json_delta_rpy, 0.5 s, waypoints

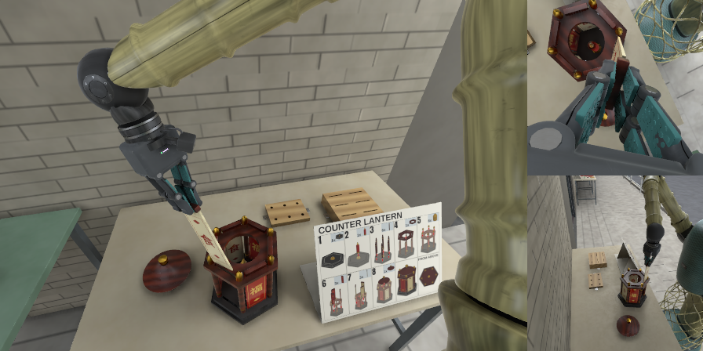R 496 41 445, -12 -23 -97, -68 73 -8, 11. Base. Head -15 37. Camera 134 -23 763, 77 -21 -61, -26 -97 0

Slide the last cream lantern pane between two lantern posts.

{"arm": {"position": {"x": -33.5, "y": -57.4, "z": 3.5}, "rotation": {"roll": 15.3, "pitch": -9.6, "yaw": 0.2}, "grip": 0.00}}
